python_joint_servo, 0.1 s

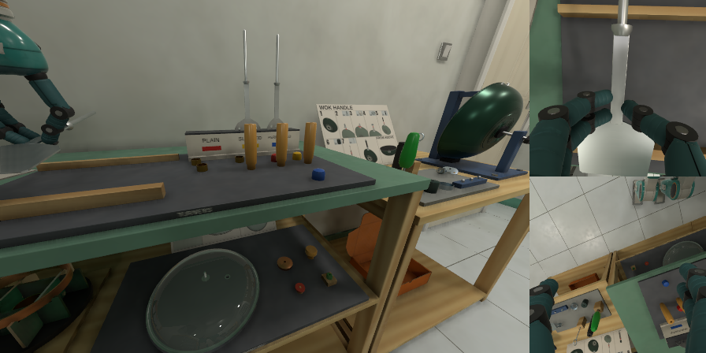R joints 169 98 -93 116 133 -115 -30, 329 -295 341, -1 0 -100, 0 100 0, 126, tips 0 -75 146, 12 74 147, -12 74 147. L joints 146 99 -118 120 -88 76 -24, 472 361 101, 16 13 -98, 33 -94 -7, 8, tips 0 12 145, 12 -13 147, -12 -13 146. Torso joints 357. Base. Camera 185 0 138, 94 0 -35, 0 -100 0
right.servo_j([2.955, 1.717, -1.622, 2.026, 2.324, -2.016, -0.527])
right.gripper.move(0.126)
right.move_thumb(0.000, -0.075, 0.146)
right.move_index(0.012, 0.074, 0.147)
right.move_middle(-0.012, 0.074, 0.147)
left.servo_j([2.553, 1.719, -2.057, 2.099, -1.528, 1.333, -0.417])
left.gripper.move(0.008)
left.move_thumb(0.000, 0.012, 0.145)
left.move_index(0.012, -0.013, 0.147)
left.move_middle(-0.012, -0.013, 0.146)
torso.move(0.357)
base.move(0.000, 0.000, 0.000)

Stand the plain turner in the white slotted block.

right.servo_j([2.955, 1.718, -1.622, 2.027, 2.324, -2.015, -0.527])
left.servo_j([2.568, 1.618, -2.008, 2.138, -1.653, 1.316, -0.242])
left.gripper.move(0.000)
left.move_thumb(0.000, -0.006, 0.136)
left.move_index(0.012, 0.001, 0.140)
left.move_middle(-0.012, 0.000, 0.141)
